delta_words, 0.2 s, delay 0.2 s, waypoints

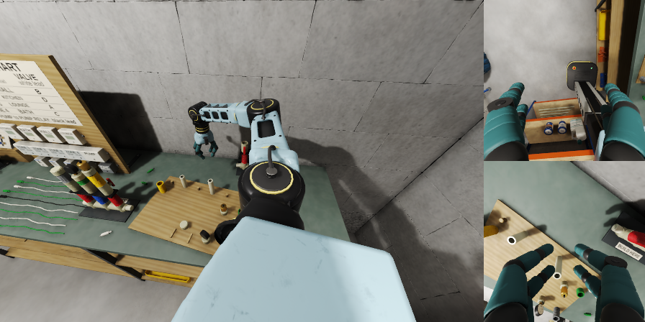R -173 515 612, -2 100 2, 91 1 40, 29, tips 19 -23 131, 19 23 131, -19 23 131, -19 -23 131. L -300 266 -270, 0 100 0, 27 0 96, 112, tips 19 66 131, 19 -66 131, -19 -66 131, -19 66 131. Base. Head -74 43. Camera 712, 0 68 73, 100 0 0

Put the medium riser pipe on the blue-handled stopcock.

R left 100 down 42 near 45 tipnear 1 cw 35 tipleft 3 open 1t500500500i500501500m500501500r500500500 L right 0 tipaway 0 B500500500 E501500
